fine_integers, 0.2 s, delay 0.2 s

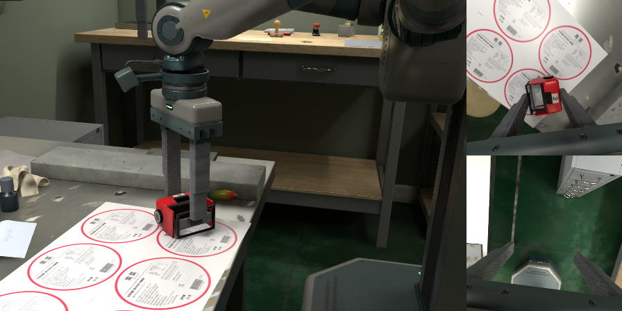R 723 11 241, 0 0 -100, 0 -100 0, 128. L 446 619 42, 0 0 -100, 73 -68 0, 66. Camera 235 1299 353, 19 -93 -31, -98 -21 3
72261,1082,24072,31392,1,-27,12800,44554,61936,4240,28776,12564,-55,6616

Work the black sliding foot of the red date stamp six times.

72271,1095,24054,31403,0,-11,12800,44551,61986,4282,28773,12563,-69,9316
